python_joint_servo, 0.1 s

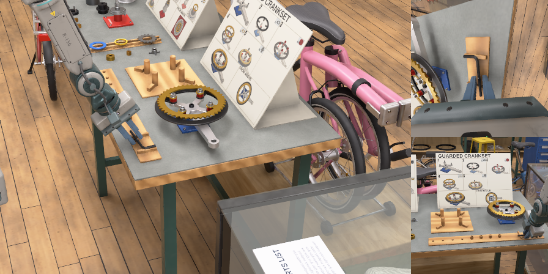R joints 21 26 9 134 -10 -10 -91, 514 -86 25, 50 -2 -87, -87 3 -50, 13. Torso joints 520. Base. Camera -39 -1473 985, 40 74 -54, 88 -47 1
arm.servo_j([0.366, 0.456, 0.152, 2.346, -0.181, -0.169, -1.590])
arm.gripper.move(0.013)
torso.move(0.520)
base.move(0.000, 0.000, 0.000)

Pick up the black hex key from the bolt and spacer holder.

arm.gripper.move(0.000)
